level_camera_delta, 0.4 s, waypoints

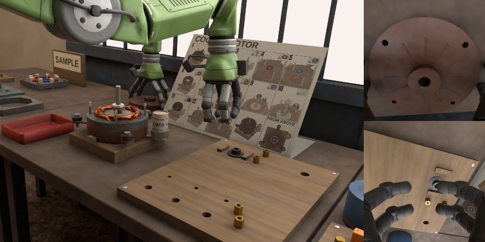R 104 222 722, 10 99 -5, 38 0 92, 32, tips 19 -24 131, 18 24 131, -18 24 131, -18 -24 131. L -98 316 1197, 0 100 0, -71 0 70, 126, tips 19 90 137, 18 -90 137, -18 -90 136, -18 90 136. Base. Camera 307, 2 30 95, 100 -6 0

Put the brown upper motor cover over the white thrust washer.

R592529464497541494501t500500500i500500500m500500500r500500500 L501500500500500500499t499500499i500500500m500500500r500500500 B500500500
